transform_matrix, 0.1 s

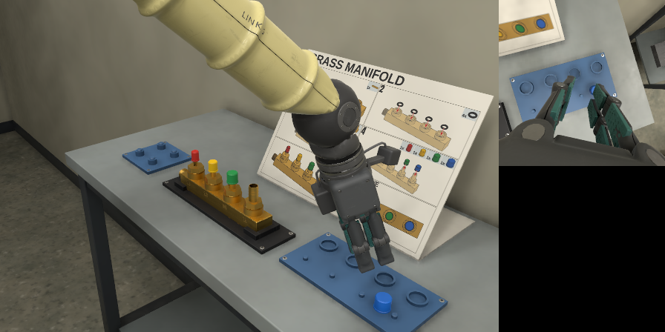R 671 -666 93, 29 -19 -94, -57 -82 -1, 35. Camera 126 -1006 537, 60 66 -45, 74 -67 0
matrix: 0.767 -0.572 0.292 0.671 -0.539 -0.820 -0.193 -0.666 0.349 -0.010 -0.937 0.093; gripper: 0.035

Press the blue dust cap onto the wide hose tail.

matrix: 0.742 -0.606 0.286 0.670 -0.567 -0.795 -0.213 -0.700 0.357 -0.004 -0.934 0.081
